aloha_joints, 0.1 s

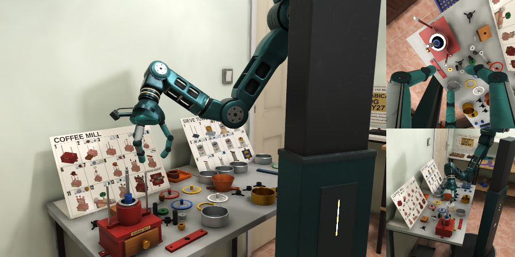R joints -80 25 101 36 -102 132, 92 446 250, 0 1 -100, 81 -59 0, 67, tips 0 -42 152, 37 21 152, -36 21 152. Torso joints 795. Base. Camera -766 576 481, 94 -29 -18, -30 -95 -2
[-1.399, 0.440, 1.757, 0.637, -1.789, 2.297, 0.45, 0.000, -0.042, 0.152, 0.037, 0.021, 0.152, -0.036, 0.021, 0.152, 0.795, 0.000, 0.000, 0.000]

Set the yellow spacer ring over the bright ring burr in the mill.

[-1.320, 0.309, 1.877, 0.659, -1.821, 2.248, 0.46, 0.000, -0.042, 0.152, 0.037, 0.021, 0.152, -0.036, 0.021, 0.152, 0.795, 0.000, 0.000, 0.000]
